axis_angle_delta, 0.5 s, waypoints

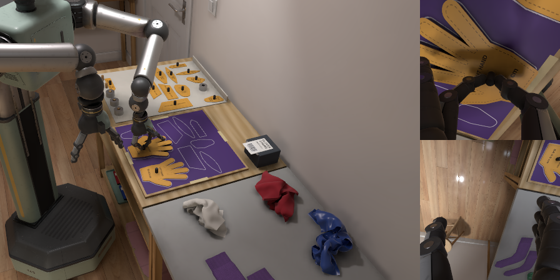R 491 -303 339, -1 0 -100, 50 87 0, 126, tips 0 -75 145, 23 74 147, 0 74 147, -23 74 147. L 462 85 44, 5 8 -100, -45 -89 -9, 8, tips 0 14 144, 23 -89 140, 0 -11 146, -23 -89 140. Base. Camera 1064 -1122 1197, -19 75 -63, 94 32 10

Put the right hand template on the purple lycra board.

right position: 0.0 0.0 0.0; rotation: -0.99 -0.16 0.07 0.1
left position: 0.1 0.0 -0.9; rotation: 0.41 -0.85 -0.34 0.3; gripper: 0.9; thumb: 0.0 0.1 0.0; index: 0.0 0.0 0.0; middle: 0.0 -0.1 0.0; ring: 0.0 0.0 0.0
base: 0.0 0.0 0.0
